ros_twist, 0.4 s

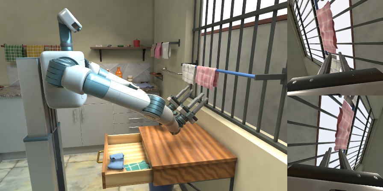R 829 -88 1108, 71 0 71, -71 1 71, 30. L 827 119 1117, 71 0 70, 70 0 -71, 30. Base. Camera 303 -1086 1372, 15 96 -23, 99 -16 -1

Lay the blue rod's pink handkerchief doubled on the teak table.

right_twist: {linear: {x: 0.037, y: 0.001, z: 0.052}, angular: {x: 0.00, y: 0.00, z: 0.00}}
right_gripper: {position: 0.030}
left_twist: {linear: {x: 0.043, y: 0.005, z: 0.052}, angular: {x: 0.00, y: 0.00, z: 0.00}}
left_gripper: {position: 0.030}
cmd_vel: {linear: {x: 0.000, y: 0.000}, angular: {z: 0.000}}
